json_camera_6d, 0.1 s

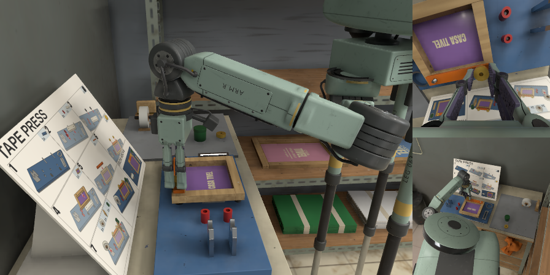R -61 81 707, 0 91 42, -14 41 -90, 29. Base. Camera 1311, 0 -91 -42
{"arm": {"position": [-0.061, 0.081, 0.707], "rotation": [0.990, 0.061, -0.127, -0.141, 0.412, -0.900], "gripper": 0.029}, "base": [0.000, 0.000, 0.000]}

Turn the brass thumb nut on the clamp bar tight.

{"arm": {"position": [-0.060, 0.080, 0.708], "rotation": [0.990, 0.061, -0.127, -0.141, 0.412, -0.900], "gripper": 0.040}, "base": [0.000, 0.000, 0.000]}
